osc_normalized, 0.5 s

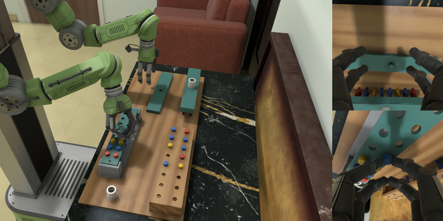R 425 -123 814, 27 -33 -91, 77 64 0, 11, tips 18 -14 146, 18 13 146, -18 6 144, -18 -7 144. L 426 223 823, 0 0 -100, 0 100 0, 71, tips 18 43 146, 18 -43 146, -18 -43 146, -18 43 146. Base. Camera 668 -792 1597, -11 72 -69, 98 18 4

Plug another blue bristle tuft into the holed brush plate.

[0.000, -0.003, 0.000, 0.000, 0.000, 0.000, 0.74, 0.000, -0.060, 0.016, 0.000, 0.071, 0.016, 0.000, 0.040, 0.011, 0.000, -0.031, 0.011, 0.000, 0.000, 0.000, 0.000, 0.000, 0.000, -0.13, 0.000, 0.000, 0.000, 0.000, 0.000, 0.000, 0.000, 0.000, 0.000, 0.000, 0.000, 0.000, 0.000, 0.000, 0.000]
